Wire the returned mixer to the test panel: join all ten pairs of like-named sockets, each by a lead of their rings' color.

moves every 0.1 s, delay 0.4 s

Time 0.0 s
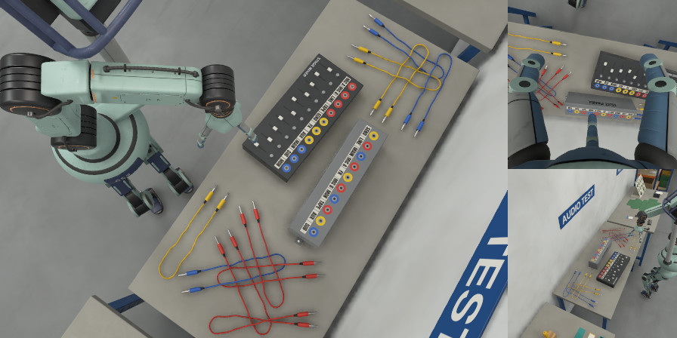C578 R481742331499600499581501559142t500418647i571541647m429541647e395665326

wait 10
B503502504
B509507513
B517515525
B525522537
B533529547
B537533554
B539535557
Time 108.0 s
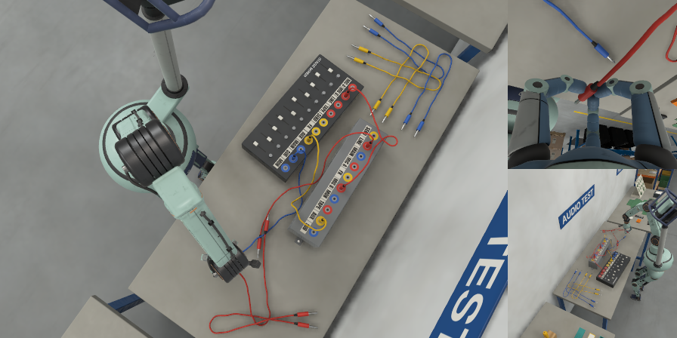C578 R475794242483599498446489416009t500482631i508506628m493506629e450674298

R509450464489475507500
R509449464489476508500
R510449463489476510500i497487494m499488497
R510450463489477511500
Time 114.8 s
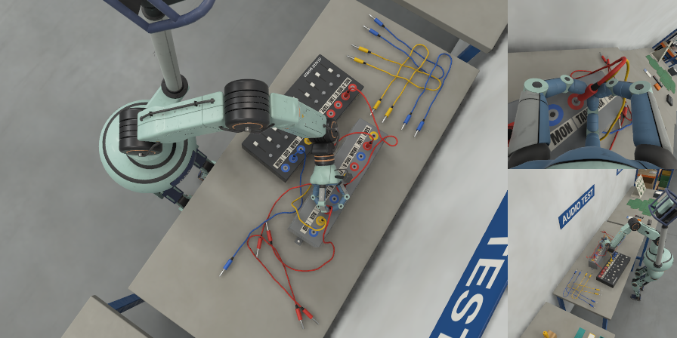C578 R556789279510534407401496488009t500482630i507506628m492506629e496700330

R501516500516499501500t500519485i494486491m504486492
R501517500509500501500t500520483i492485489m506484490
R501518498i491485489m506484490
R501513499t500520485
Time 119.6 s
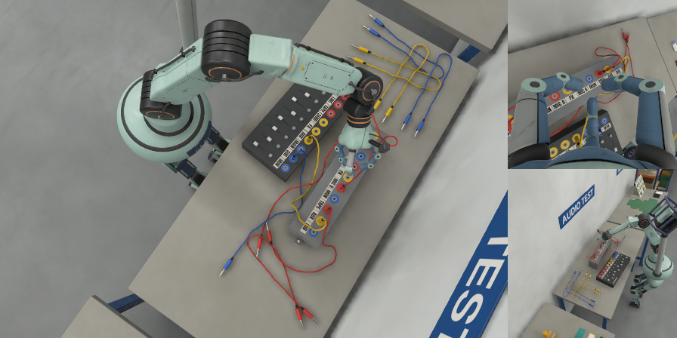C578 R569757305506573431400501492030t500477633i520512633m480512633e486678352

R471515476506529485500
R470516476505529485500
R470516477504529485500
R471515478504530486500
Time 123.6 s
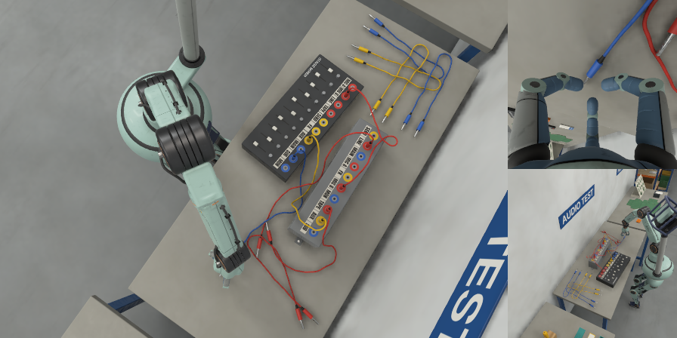C578 R478813238488598482583500444030t500477633i520512633m480512633e465687304

R500512500
hold
hold
R499502500i502501502
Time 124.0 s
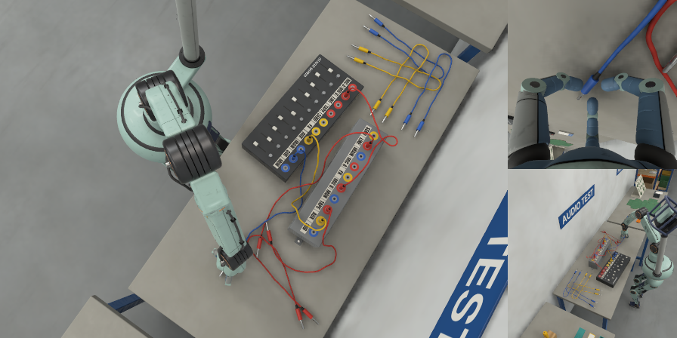C578 R479822239487598483582501443030t500477633i520512633m480512633e468692300

hold
Rt500505500i498498502m504497500
hold
Rt500505500i497498502m505497500
Rt500504500i497498501m505497500
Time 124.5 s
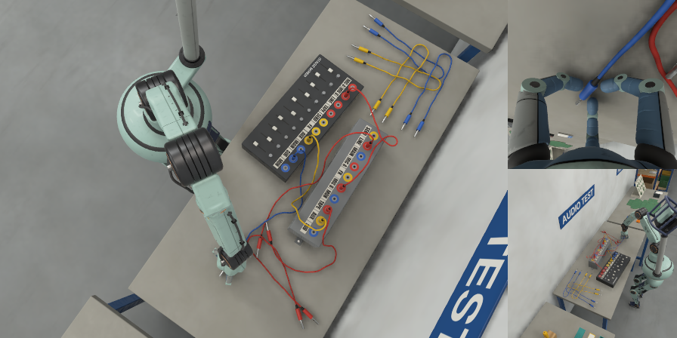C578 R479824239488598483582500443029t500477633i518511631m480512633e468693299

Rt500499500i497498501m505497500
Rt500499499i501500501m501499499
Rt500506496i494496496m507495494
Rt500513492i488492490m514492488
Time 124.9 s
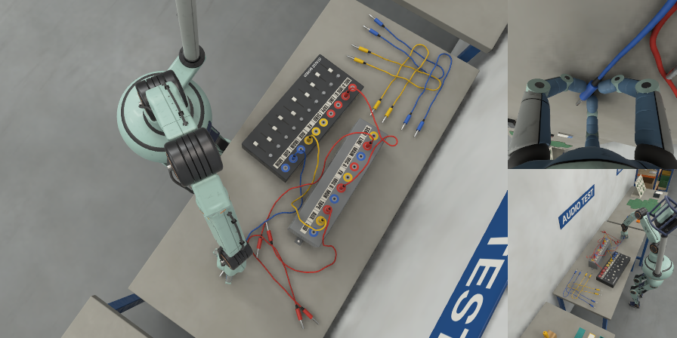C578 R479824239488598483582500443020t500482633i515509632m485509633e468693299

Rt500516489i483489485m518489484
R500501500t500515490i487489488m513488487
R501502500t500516491i489488490m509487490
hold
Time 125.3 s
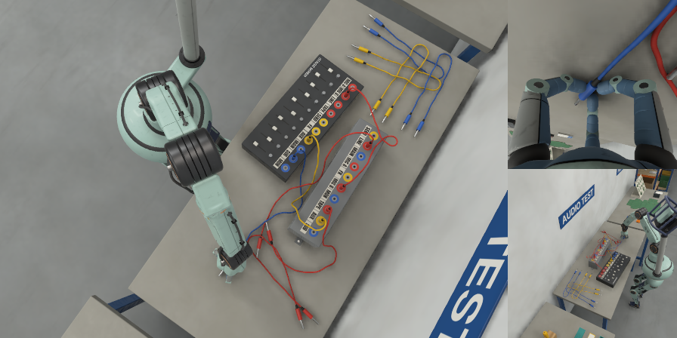C578 R479824239487598483582500443014t500483632i512508631m489508631e468694299

Rt500515492i490487490m509486490
R500502499
hold
Rt500515490i490487488m508485488
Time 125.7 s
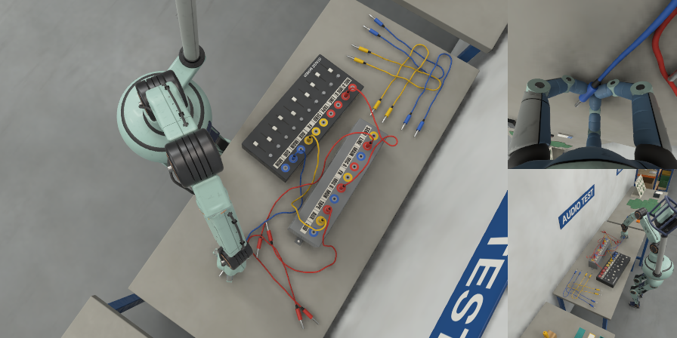C578 R479825239488598483582500443008t500484631i507508629m495508630e468694299

hold
R500502500
Rm507485489
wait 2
R501486499
R504468499501502499500i491486488m506484489
R510452503502504496500
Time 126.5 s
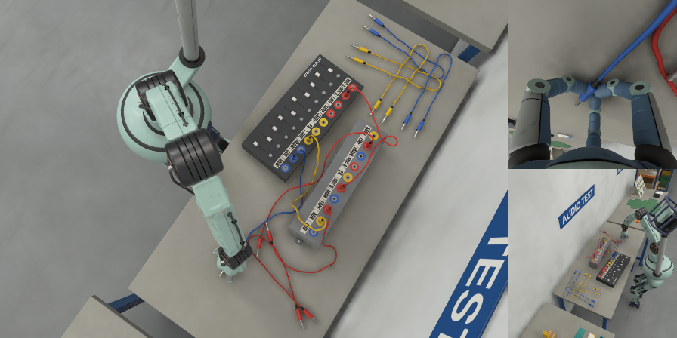C578 R479824239488598483582500443008t500484631i507508629m495508630e468694299

R519443507504507492500
R529445512508509487500t500514491i493487490m503485492
R537452516511510483500t500516490i491486489m505484491
R542456517513510479500
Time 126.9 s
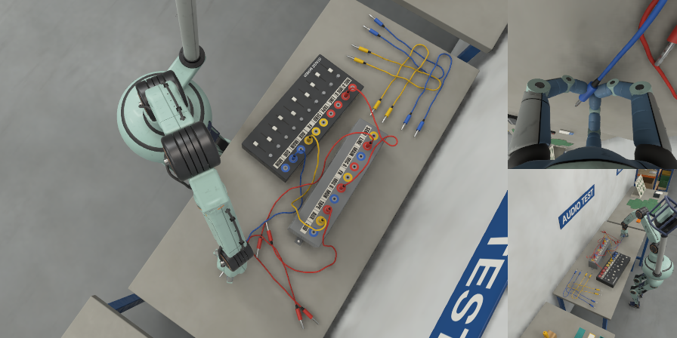C578 R481816239488598484581500441008t500484631i507508630m495508630e467690302

R545457518514509477500i492486489m504483491
R545460517515506476500
R546461517516504474500
R546463517516503472500
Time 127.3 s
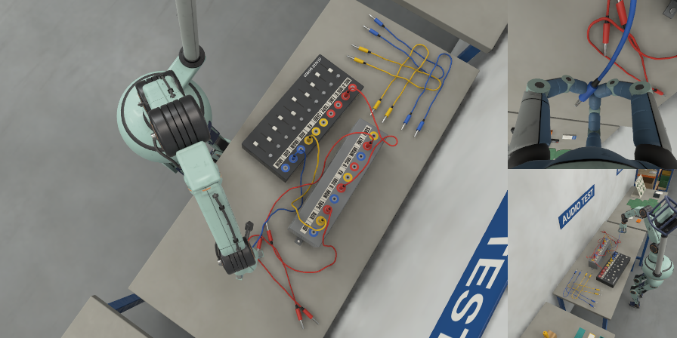C578 R495793245508600496571492430008t500484631i507507630m495508630e463681312

R547466517517502471500
R547473517519501470500t500516489m503483491
R545483515521501470500
R543499511522502471500
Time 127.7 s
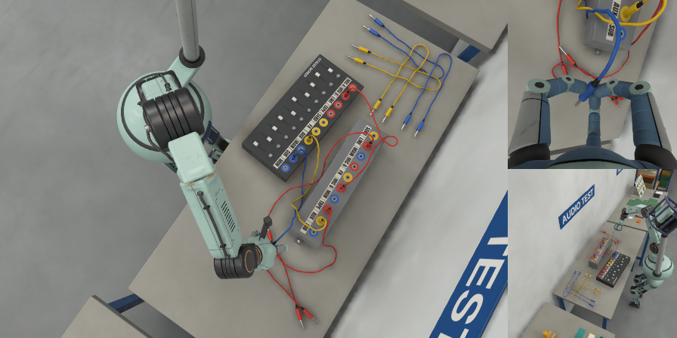C578 R515775254542589516560486421008t500484631i507507630m495507630e460678315

R539515509522502474500i493485488m502483491
R530533506519502479500
R519545503514502485500
R510543502509502491500
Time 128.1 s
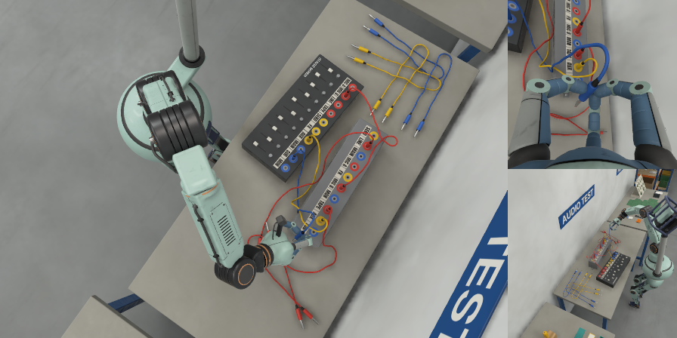C578 R536764262574557536552486415008t500484631i507507630m495507630e462682310

R504531501t500515490i495485490m500485493
R501516501501501499500t500512493i498488493m498488496
R500505501
hold
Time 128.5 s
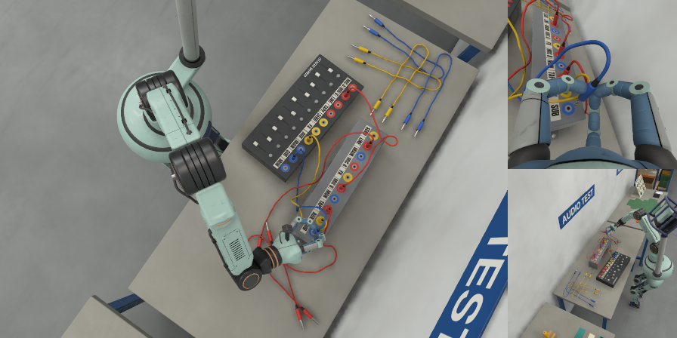C578 R548778264586526544547495412008t500483631i507507630m495507630e470698295

Ri497488493
hold
hold
hold
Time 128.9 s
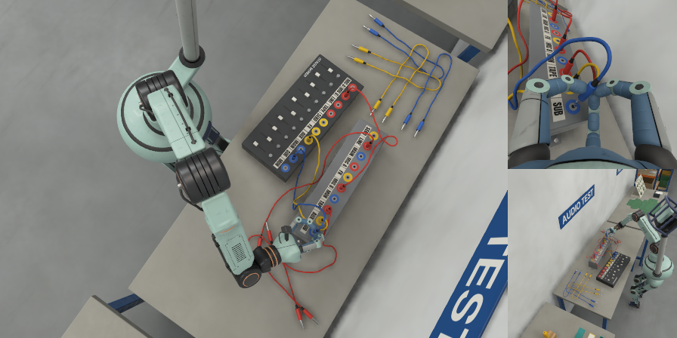C578 R548784265587523543545496411009t500483631i507507630m493507631e472705291

R500502500502500498500
R501505500503500496500
R501507499503500497500
R501506499t500513494i491492492m510492490
R500505500
R500505501
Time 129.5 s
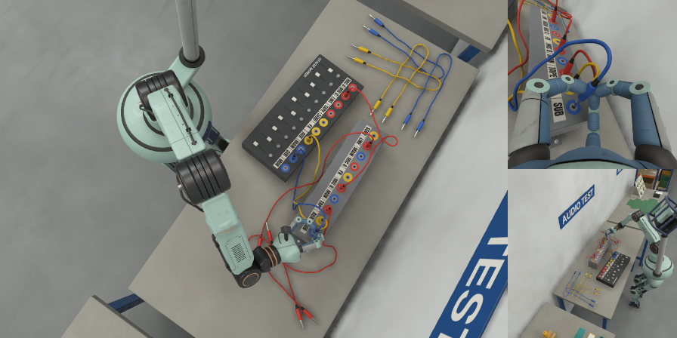C578 R548784265587521544545497411009t500483631i507507630m493507631e472705291

R500506500
R500506500
R500505500
hold
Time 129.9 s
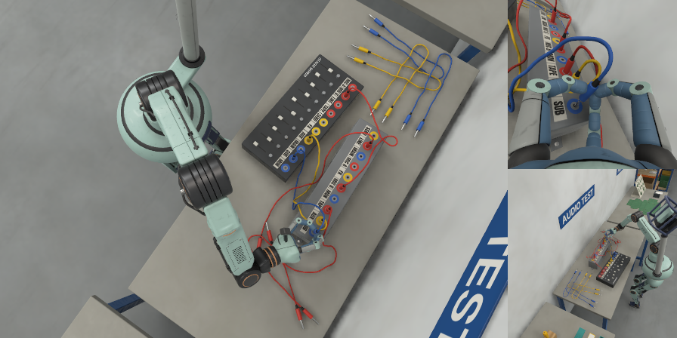C578 R548787265588518544545498411008t500484632i507508630m495508631e473709289

hold
hold
R500500500496500508500t500514492i489489489m511488488
R500500500492500516500t500516490i487488487m513487486
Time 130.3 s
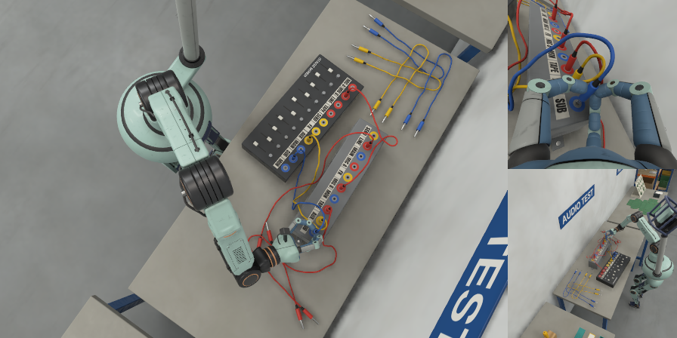C578 R548789265588518544545498411008t500484632i507508630m495508631e473710288

R501500501490500520500t500517489i485487485m515486484
R500502501490500521500t500519487i483486482m517485481
R499503500490500521500t500522485i480485479m519484477
R499506500490500520500t500523484i479484477m519483476
R500510500491501518500t500523483
